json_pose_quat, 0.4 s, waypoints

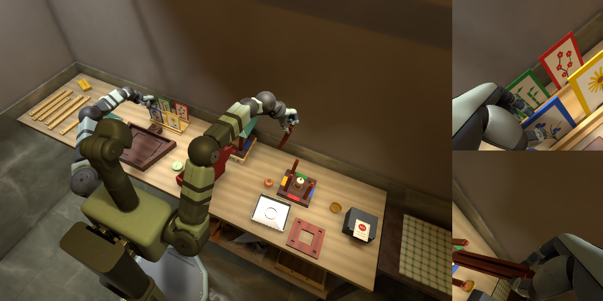R 586 -358 433, -12 -48 -87, 97 -25 0, 7, tips 12 25 105, 13 52 106, 6 37 60, -8 34 53. L 669 405 124, 2 -25 -97, -100 0 -2, 10, tips 13 -23 104, 13 -56 105, 5 -36 63, -8 -34 56. Base. Camera -171 -428 1204, 56 25 -79, 44 -90 3
{"right": {"position": [0.586, -0.358, 0.433], "rotation": [0.158, 0.766, 0.590, -0.201], "gripper": 0.007, "thumb": [0.012, 0.025, 0.105], "index": [0.013, 0.052, 0.106], "middle": [0.006, 0.037, 0.060], "ring": [-0.008, 0.034, 0.053]}, "left": {"position": [0.669, 0.405, 0.124], "rotation": [0.083, 0.700, -0.703, 0.096], "gripper": 0.010, "thumb": [0.013, -0.023, 0.104], "index": [0.013, -0.056, 0.105], "middle": [0.005, -0.036, 0.063], "ring": [-0.008, -0.034, 0.056]}, "base": [0.000, 0.000, 0.000]}

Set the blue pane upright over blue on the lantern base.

{"right": {"rotation": [0.157, 0.766, 0.591, -0.201], "gripper": 0.000, "thumb": [0.012, 0.029, 0.104], "index": [0.013, 0.048, 0.105]}, "left": {"position": [0.668, 0.405, 0.125], "gripper": 0.002, "thumb": [0.013, -0.030, 0.104], "index": [0.013, -0.050, 0.105], "ring": [-0.009, -0.034, 0.056]}}
